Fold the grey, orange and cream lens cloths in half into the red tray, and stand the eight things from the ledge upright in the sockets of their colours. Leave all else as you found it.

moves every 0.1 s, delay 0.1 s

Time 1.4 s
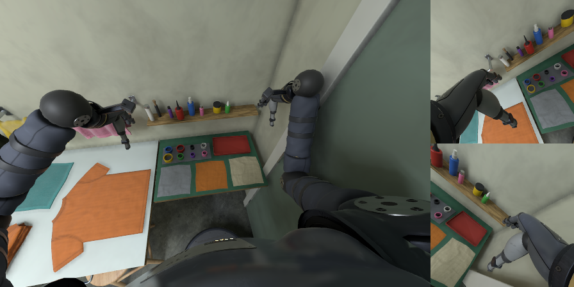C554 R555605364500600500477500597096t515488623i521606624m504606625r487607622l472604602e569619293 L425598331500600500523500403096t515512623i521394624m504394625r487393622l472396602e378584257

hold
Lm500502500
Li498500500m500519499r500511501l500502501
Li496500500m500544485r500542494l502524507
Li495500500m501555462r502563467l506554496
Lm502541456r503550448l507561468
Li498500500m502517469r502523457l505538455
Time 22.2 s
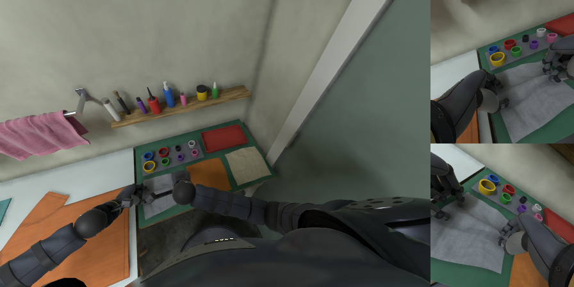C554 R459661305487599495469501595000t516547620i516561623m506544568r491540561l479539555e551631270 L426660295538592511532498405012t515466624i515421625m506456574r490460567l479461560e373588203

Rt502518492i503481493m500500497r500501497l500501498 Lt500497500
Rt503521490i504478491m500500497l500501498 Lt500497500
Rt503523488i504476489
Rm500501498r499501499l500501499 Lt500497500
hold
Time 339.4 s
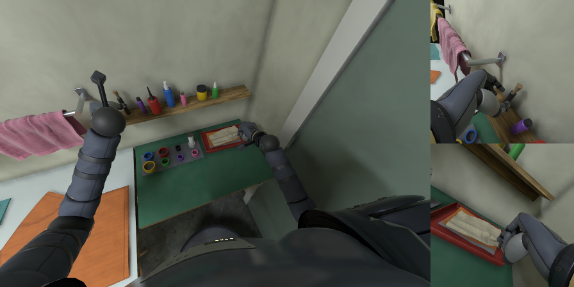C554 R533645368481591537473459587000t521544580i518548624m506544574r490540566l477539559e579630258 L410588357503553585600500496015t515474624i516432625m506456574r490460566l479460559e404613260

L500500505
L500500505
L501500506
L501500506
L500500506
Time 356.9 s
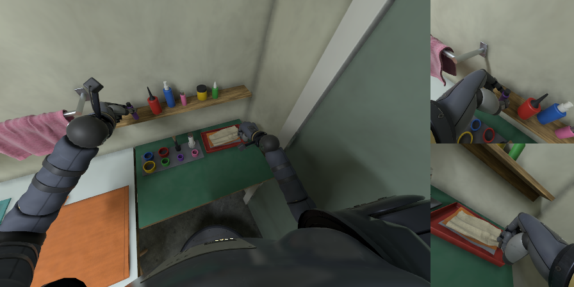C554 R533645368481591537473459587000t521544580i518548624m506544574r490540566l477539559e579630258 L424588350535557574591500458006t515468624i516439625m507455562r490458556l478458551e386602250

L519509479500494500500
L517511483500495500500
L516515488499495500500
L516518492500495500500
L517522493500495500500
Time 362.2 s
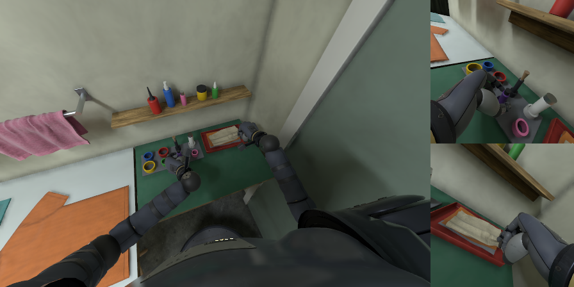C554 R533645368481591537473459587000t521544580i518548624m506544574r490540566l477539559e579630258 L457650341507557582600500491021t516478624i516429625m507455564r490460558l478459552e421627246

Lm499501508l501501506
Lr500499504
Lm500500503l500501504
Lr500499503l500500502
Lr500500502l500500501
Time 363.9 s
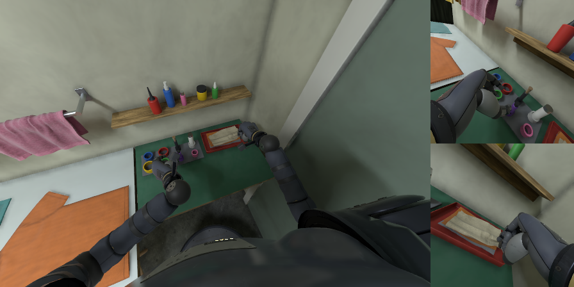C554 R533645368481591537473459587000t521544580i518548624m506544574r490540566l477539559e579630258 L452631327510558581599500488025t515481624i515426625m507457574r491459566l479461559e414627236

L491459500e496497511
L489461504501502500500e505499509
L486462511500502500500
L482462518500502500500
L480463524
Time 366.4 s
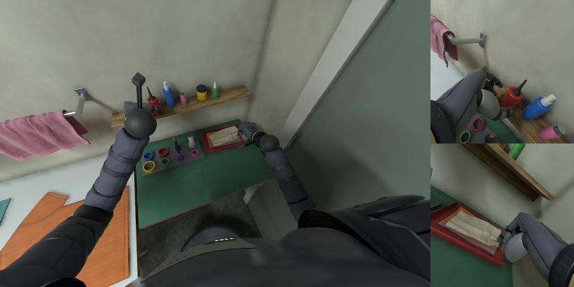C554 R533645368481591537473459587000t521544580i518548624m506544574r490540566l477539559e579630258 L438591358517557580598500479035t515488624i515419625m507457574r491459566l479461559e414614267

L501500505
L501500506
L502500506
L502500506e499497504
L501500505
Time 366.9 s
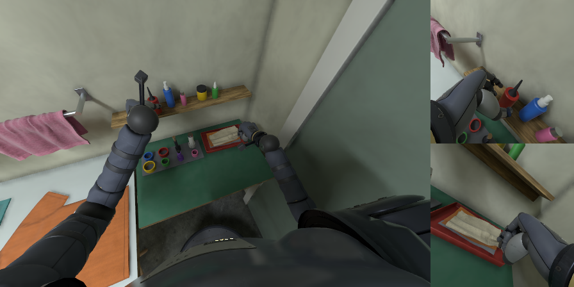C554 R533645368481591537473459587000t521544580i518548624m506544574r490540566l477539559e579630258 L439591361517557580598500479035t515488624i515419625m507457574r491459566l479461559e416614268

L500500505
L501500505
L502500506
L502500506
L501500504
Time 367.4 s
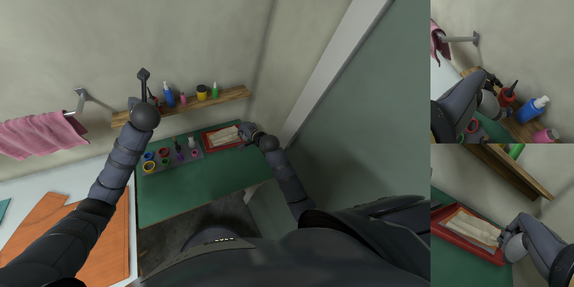C554 R533645368481591537473459587000t521544580i518548624m506544574r490540566l477539559e579630258 L439591364517557580598500479035t515488624i515419625m507457574r491459566l479461559e416612270

hold
hold
Lt500497500i500501500
Lt500493500i500505500
hold
Lt500495500i500505500
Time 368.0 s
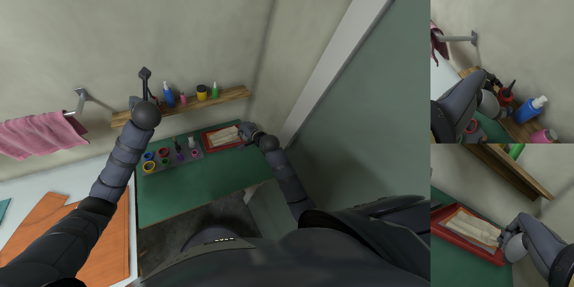C554 R533645368481591537473459587000t521544580i518548624m506544574r490540566l477539559e579630258 L440591365517557580598500479031t515485624i515420625m507457574r491459566l479461559e417612271

Lt500496500i500505500
Lt500496500i500505500
Lt500496500i500505500
Lt500499500i500501500
Lt501495499i501505499m500500499r500500499l500500499
Lt501491498i502509498m500500497r499500497l500500497
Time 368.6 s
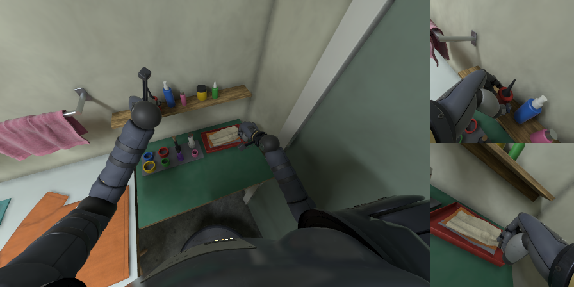C554 R533645368481591537473459587000t521544580i518548624m506544574r490540566l477539559e579630258 L440591365517557580598500479022t515479625i515427626m507457574r491459566l479461559e417612271

Lt501490498i502510498l501500497
Lt501490498i501510498m500500497r500500497
Lm500500497r500500497l501499498
Lm500500497l501499498
Lm500500497r500500497l500500498
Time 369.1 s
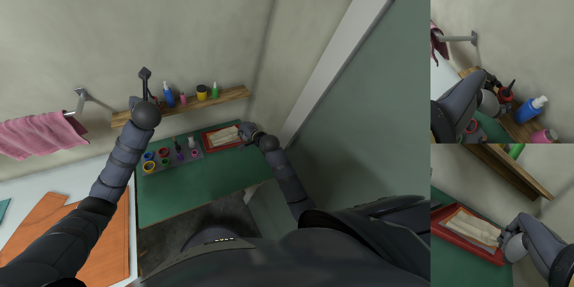C554 R533645368481591537473459587000t521544580i518548624m506544574r490540566l477539559e579630258 L440591365517557580598500479021t515478624i515428625m507457570r490459562l479460556e417612271

Lm500500497l500500498
Lm500500497r500499497l500500498
hold
L500497499m500500497r500499498l500499498
L499493496
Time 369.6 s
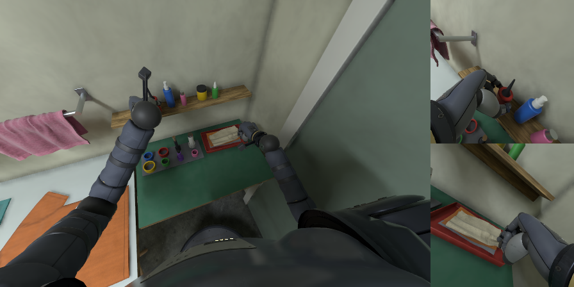C554 R533645368481591537473459587000t521544580i518548624m506544574r490540566l477539559e579630258 L440591365517557580598500479021t515478624i515428625m507457566r490459558l479460553e417612271

L498492489m500499498r500499498
L495493479
L495496471501499500500e490505487
L496498467500498500500
L499502466500497500500
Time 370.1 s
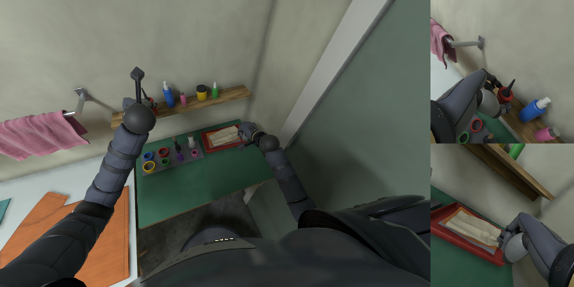C554 R533645368481591537473459587000t521544580i518548624m506544574r490540566l477539559e579630258 L438588357517557580598500480021t515478624i515428625m507456563r490458556l478459551e414613268

L502507466500496500500
L502511473500496500500
L500514484500497500500e497506486
L499519493500497500500
L498525497
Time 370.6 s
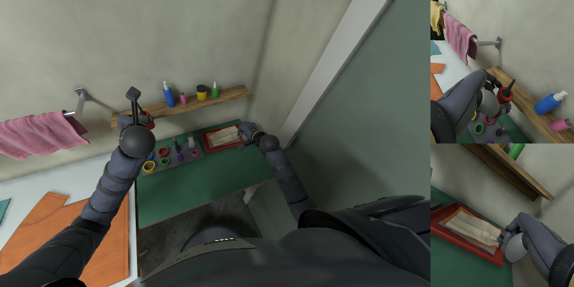C554 R533645368481591537473459587000t521544580i518548624m506544574r490540566l477539559e578630258 L438592343512557581599500486021t515478624i515428625m507456563r490458556l478459551e412618260

L498530498499498500500
L499533498500497500500e498508480
L499535499500497500500e498507480
L499537499500498500500e499507480
L499535500500498500500e501507483
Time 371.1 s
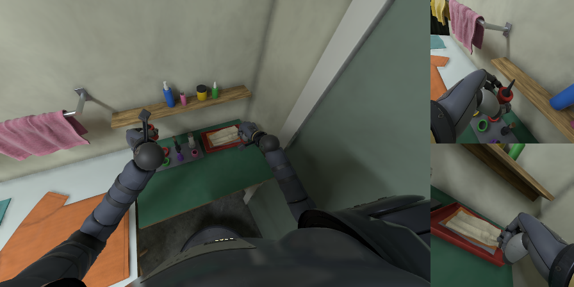C554 R533645368481591537473459587000t521544580i518548624m506544574r490540566l477539559e579630258 L437608342508557582600500490021t515478624i515428625m507456563r490458556l478459551e412622250

L500533501500498500500e502506486
L499530504500498500500e502504491
L497529508e502502495
L496528511500498500500e503502498
L495528513
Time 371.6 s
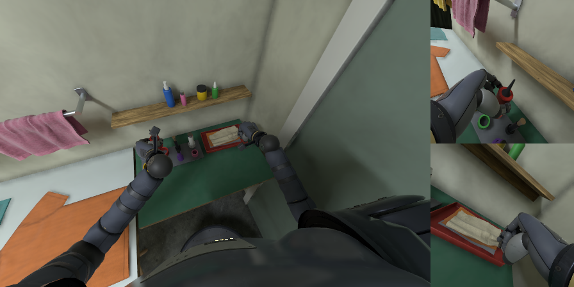C554 R533645368481591537473459587000t521544580i518548624m506544574r490540566l477539559e579630258 L436625344505557582600500494021t515478624i515428625m507456563r490458556l478459551e412625243

L496528513500499500500
L497527510
L498523506
L499518502
L500511500
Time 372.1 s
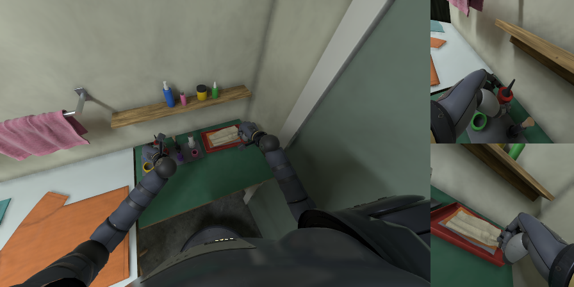C554 R533645368481591537473459587000t521544580i518548624m506544574r490540566l477539559e579630258 L434639349504557582600500496021t515478624i515428625m507456563r490458556l478459551e415626242

hold
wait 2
L500500500
hold
L500502500
L501503500e499499502
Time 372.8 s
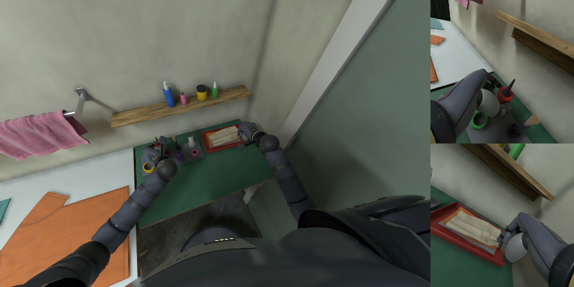C554 R533645368481591537473459587000t521544580i518548624m506544574r490540566l477539559e579630258 L434642349504557582600500495021t515478624i515428625m507456563r490458556l478459551e415626242

L501504500e499499502
L500504500
L500505499
L500505499
L500504500
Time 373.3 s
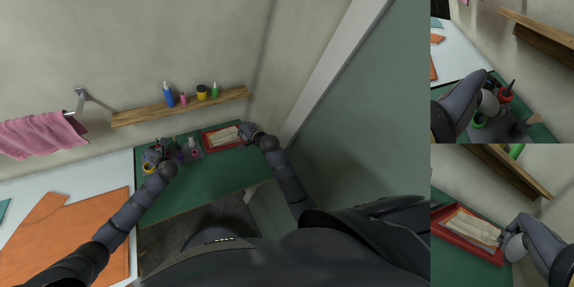C554 R533645368481591537473459587000t521544580i518548624m506544574r490540566l477539559e579630258 L434645349504557582600500496021t515478624i515428625m507456563r490458556l478459551e415626242

L500504500
L500504500
L500505500
L500505500
L500504500
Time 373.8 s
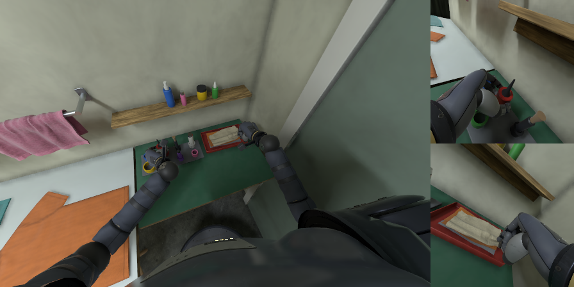C554 R533645368481591537473459587000t521544580i518548624m506544574r490540566l477539559e579630258 L434647349504557582600500496021t515478624i515428625m507456563r490458556l478459551e416626241

L500504500
L500504500
L500503499
hold
hold
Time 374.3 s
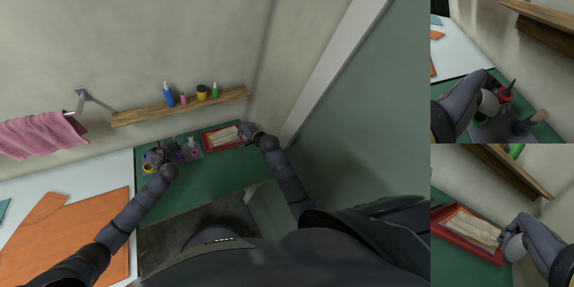C554 R533645368481591537473459587000t521544580i518548624m506544574r490540566l477539559e579630258 L434649349504557582600500495021t516478624i515428625m507456563r490458556l478459551e416627241

Lm500499500r499499499l500499500
Lt500496499i500505499
Lt500501500i500499500m500501500r500501500l500501500
Lt500502500i500498500m500501500r501501500l500501500
Lt500503500i500497500
Lt500503500i500496500
Lt500508500i500493500m500500503r500501502l501500501
Lt499507500m500500506r500501506l501501503
Li500496500m500500506r499501505l501501506
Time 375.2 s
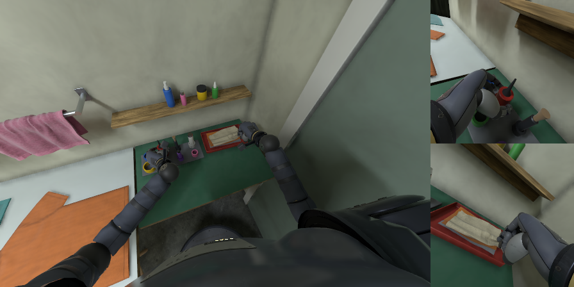C554 R533645368481591537473459587000t521544580i518548624m506544574r490540566l477539559e579630258 L434649349504557582600500495029t516483624i515422625m507456563r491458556l478459551e416627241

Lm500500506l500501505
Lm500500505r500500502
Lm500500504r500500502l500500502
Lr500500502
Lr500500502l500500502
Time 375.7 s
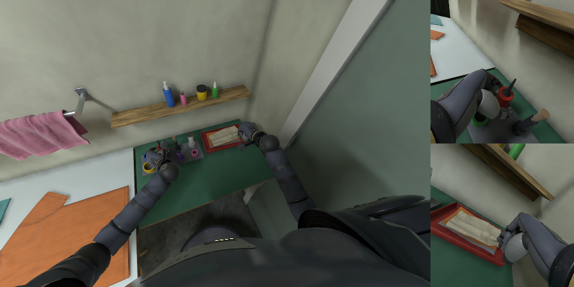C554 R533645368481591537473459587000t521544580i518548624m506544574r490540566l477539559e579630258 L434649349504557582600500496036t515488624i515419625m507456573r490459563l478460558e416627241

Lr500500502
Lr500500502l501500501
hold
Lm500500501
L500499496
L499498488
L499494479e491499486
L500489472e489499482
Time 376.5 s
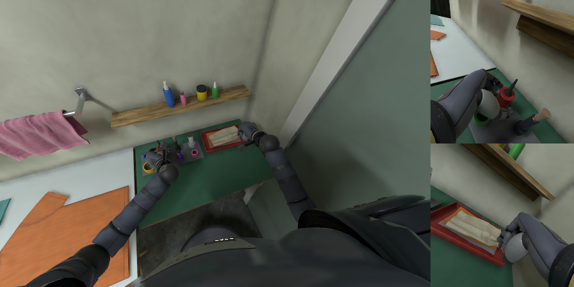C554 R533645368481591537473459587000t521544580i518548624m506544574r490540566l477539559e579630258 L434649347504557582600500496036t515488624i515419625m507456574r490459566l479460559e415627239

L502481476e492499485
L506475486500501500500e497499495
L511467496501501500500e502500506
L516462501501501500500e506501513
L518458503501502500500e509500519
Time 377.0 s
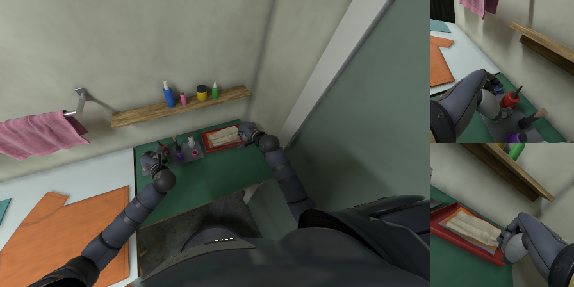C554 R533645368481591537473459587000t521544580i518548624m506544574r490540566l477539559e579630258 L436638338504557582600500495036t515488624i515419625m507456574r490459566l479460559e412627235

L517457504e511499522
L516457506501501500500e512498525
L514459507501501500500e512497527
L511459510501502500500e512495530
L509457513e512492533
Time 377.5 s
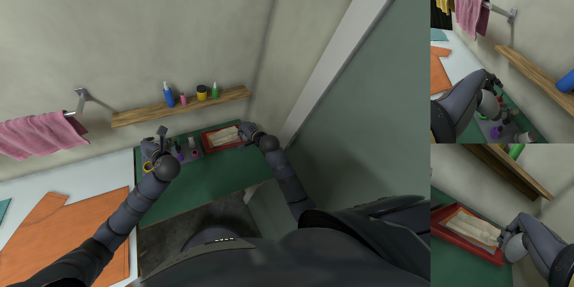C554 R533645368481591537473459587000t521544580i518548624m506544574r490540566l477539559e579630258 L445615340507555583600500492036t515488624i515419625m507456574r490459566l479460559e418626247

L507456516501501500500e512488536
L506458519501502500500e511485536
L506464522e511484534
L506470524501501500500e510484530
L505480527501501500500
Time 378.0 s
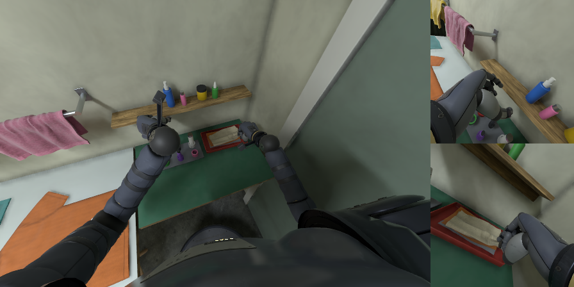C554 R533645368481591537473459587000t521544580i518548624m506544574r490540566l477539559e579630258 L449593349509554584599500489036t515488624i515419625m507456574r490459566l479460559e424619265

L505488530
L504494529
L503497524
L501499516
hold
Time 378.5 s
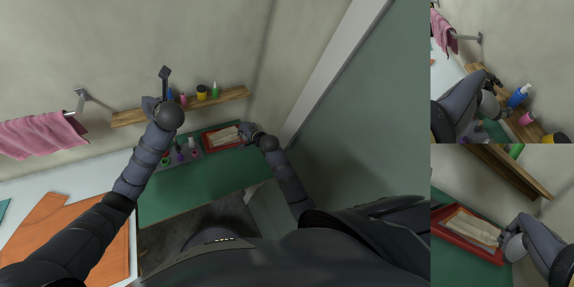C554 R533645368481591537473459587000t521544580i518548624m506544574r490540566l477539559e579630258 L452587363510554584599500488036t515488624i515419625m507456574r490459566l479460559e430613275

hold
hold
hold
Lt500496500i500504500
L501500503t500495500m500500499
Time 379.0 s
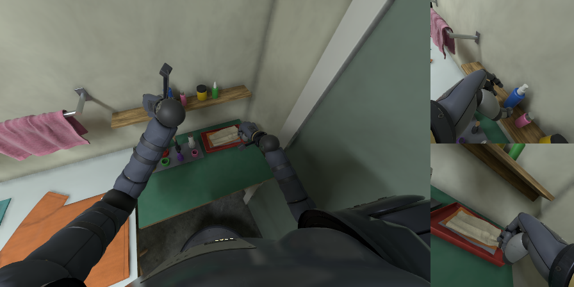C554 R533645368481591537473459587000t521544580i518548624m506544574r490540566l477539559e579630258 L452587365510554584599500488036t515488624i515419625m507456574r490459566l479460559e430613276

L501500505t500496500i500503500m499500500
L501500506t500497500i500504500
L501501506t500500501i499500500e498497503
L500500505t500501500i500499500
L500500505t500501500
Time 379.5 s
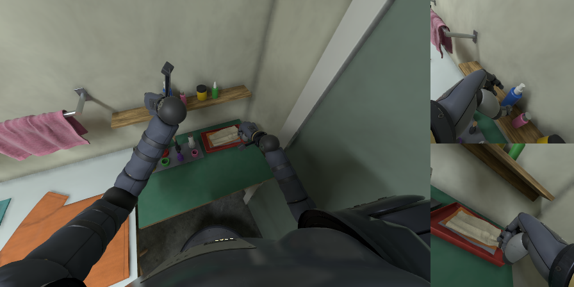C554 R533645368481591537473459587000t521544580i518548624m506544574r490540566l477539559e579630258 L452587368510553584599500488029t515484625i515423625m506456574r490459566l479460559e430612277

L501500505
L501500506501501500500
L500500506
L500501506
L501500505
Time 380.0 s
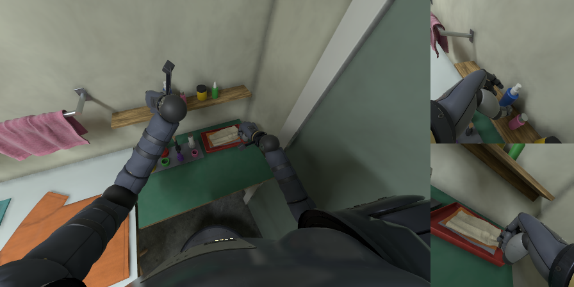C554 R533645368481591537473459587000t521544580i518548624m506544574r490540566l477539559e579630258 L452587371510553584599500488030t515484625i515422625m506456574r490459566l479460559e431611278

L501500505
L501500506
L501500506
L501500505
L501500505
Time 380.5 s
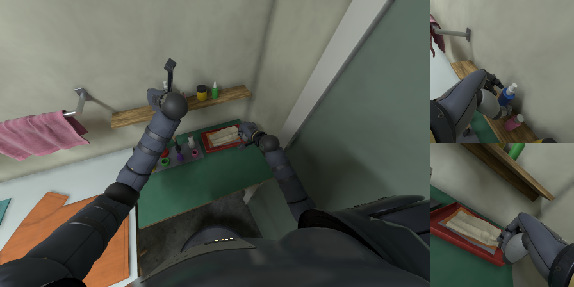C554 R533645368481591537473459587000t521544580i518548624m506544574r490540566l477539559e579630258 L453588374510553584599500488030t515484625i515422625m506456574r490459566l479460559e432610279

L501500506
hold
L500500502
hold
hold
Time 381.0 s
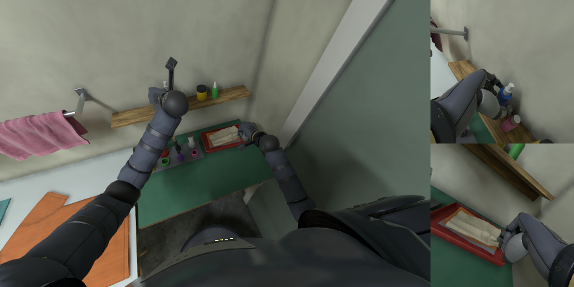C554 R533645368481591537473459587000t521544580i518548624m506544574r490540566l477539559e579630258 L453588376510553584599500488030t515484625i515422625m506456574r490459566l479460559e433609280

hold
Lt500495500i500505500
hold
Lt500495500
Lt500495500i500504500
Lt500495500i500504500
Lt500496500i500504500
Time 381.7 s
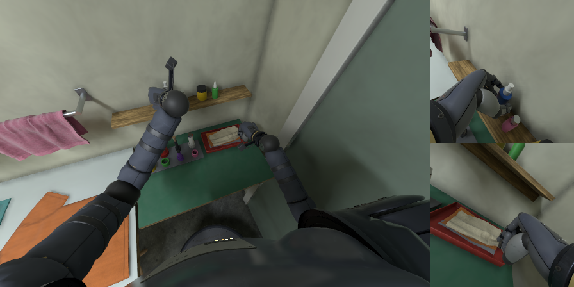C554 R533645368481591537473459587000t521544580i518548624m506544574r490540566l477539559e579630258 L453588376510553584599500488022t515479625i515427625m506456574r490459566l479460559e433609281

Lt500495500i500504500
Lt500498500i500504500
Li500501499
Lt500494499i500506499m501500499r500500499l500500499
Lt501489497i501510498m501500497r500500497l500500497
hold
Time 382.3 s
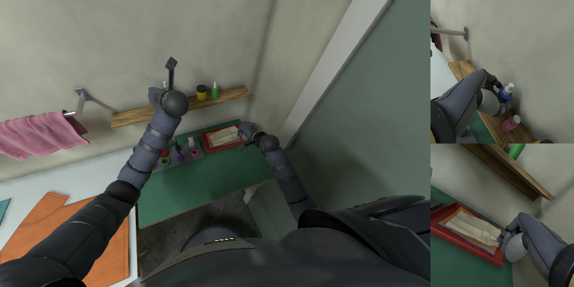C554 R533645368481591537473459587000t521544580i518548624m506544574r490540566l477539559e579630258 L453588376510553584599500488017t515475625i516430625m506456574r490459565l479460559e433609281

Lt501489498i501511498m500500497r500500497
Lm500500497r500500497l501499498
Lm500500497l501499498
Lt501489497m500500497r500500497l500499498
hold
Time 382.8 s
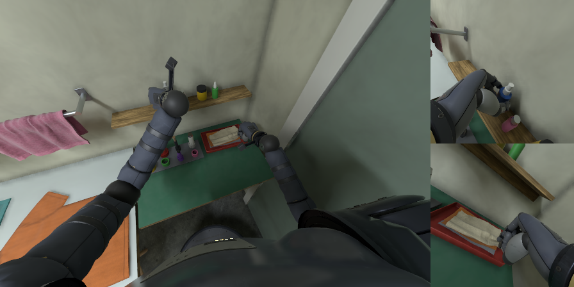C554 R533645368481591537473459587000t521544580i518548624m506544574r490540566l477539559e579630258 L453588376510553584599500488015t515474625i515431626m507456569r490459561l479460555e433609281

Lm500500497r500499497l500500498
hold
L499498499m500500497r500499498l500499498
L499494496500500499500
L498492490
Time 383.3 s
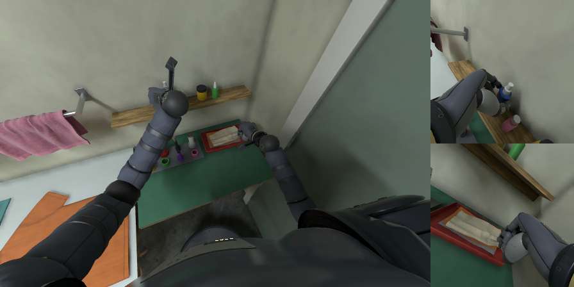C554 R533645368481591537473459587000t521544580i518548624m506544574r490540566l477539559e579630258 L453587376510553584599500488015t515474624i515431626m507456565r490459557l479459553e433609281

L497493482m500499498r499499499l500500499
L496495474e490506492
L495496469
L493498467
L492500467499499500500
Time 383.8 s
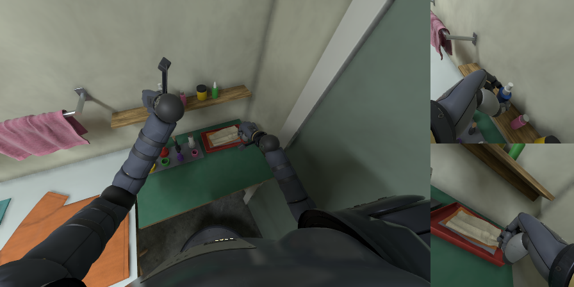C554 R533645368481591537473459587000t521544580i518548624m506544574r490540566l477539559e579630258 L451584366511553584599500488016t515474624i515431626m507455562r490458556l478458551e429611277

L490502468
L489504470500498500500e487509483
L486506473
L484507478500498500500
L482509483500498500500
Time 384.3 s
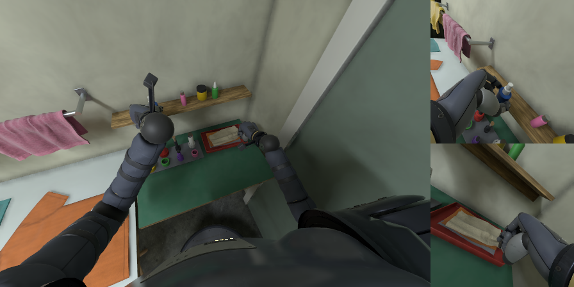C554 R533645368481591537473459587000t521544580i518548624m506544574r490540566l477539559e579630258 L446586349509553584599500490016t515474624i515431626m507455562r490458556l478458551e423617268

L481511488500498500500
L479515490500498500500t500490498r500499500e495513474
L479519490500498500500e497514470
L479523490500498500500e491511469
L479524490500498501500e486507470
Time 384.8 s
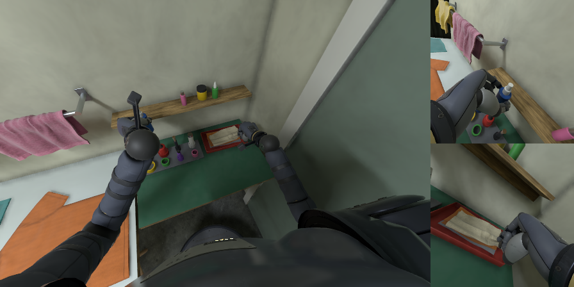C554 R533645368481591537473459587000t521544580i518548624m506544574r490540566l477539559e579630258 L435593342506553585600499493016t514474624i515431626m507455562r490457556l478458551e419623255

L480526491500497500500e486505470
L483527492
L486528493500498500500
L488527494
L489526496500498500500
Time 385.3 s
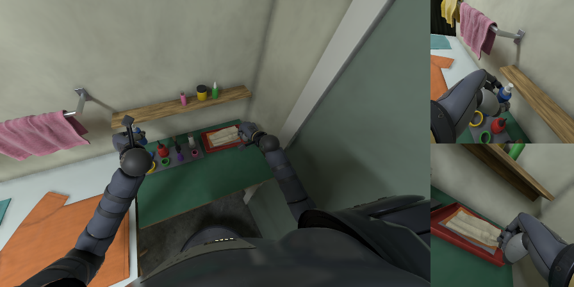C554 R533645368481591537473459587000t521544580i518548624m506544574r490540566l477539559e579630258 L426607338503553585600499497016t514474624i515431626m507455562r490457556l478458551e412626240

L489527500e494500484
L490528503e493499488
L490529506500499500500e495500490
L490529508
L491529509
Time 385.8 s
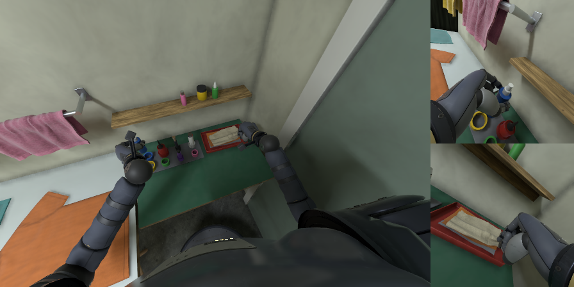C554 R533645368481591537473459587000t521544580i518548624m506544574r490540566l477539559e579630258 L420622338501553585600499499016t514474624i515431626m507455562r490457556l478458551e410626231

L493528509
L496526509
L498523506e502501501
L499518503
L500511500
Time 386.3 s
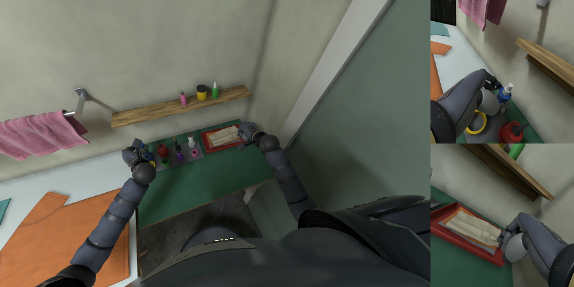C554 R533645368481591537473459587000t521544580i518548624m506544574r490540566l477539559e579630258 L417636343501553585600499499016t514474624i515431626m507455562r490457556l478458551e411626230

L500505499
Lt502490498
L500499500
L500499500
hold
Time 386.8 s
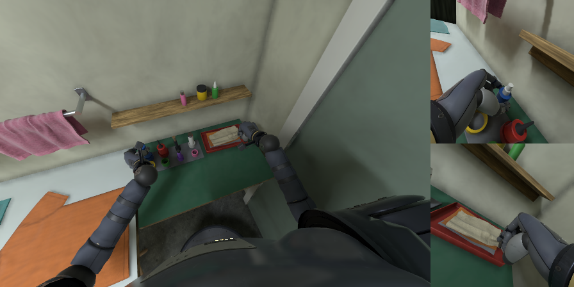C554 R533645368481591537473459587000t521544580i518548624m506544574r490540566l477539559e579630258 L416639343501553585600499499016t515474624i515431626m507455562r490457556l478458551e411627229

hold
L500500500
L499501501
L499502501
L500503500
L500504500
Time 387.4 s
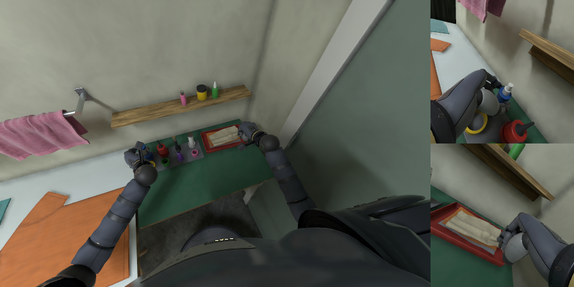C554 R533645368481591537473459587000t521544580i518548624m506544574r490540566l477539559e579630258 L416640343501553585600499499016t515474624i515431626m507455562r490457556l478458551e411627229

L500504500
L500504500
L500504499
L500505499
L500504500
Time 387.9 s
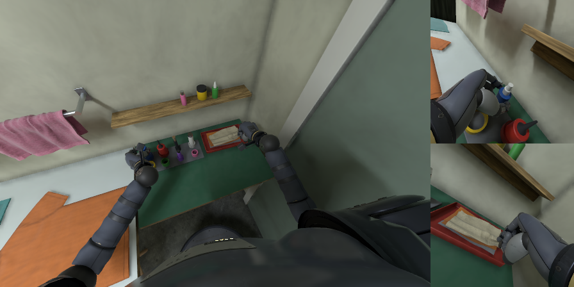C554 R533645368481591537473459587000t521544580i518548624m506544574r490540566l477539559e579630258 L416642343501553585600499499016t515474624i515431626m507455562r490457556l478458551e411627229

L500504500
L500504500
L500504500
L500504500
L500504500
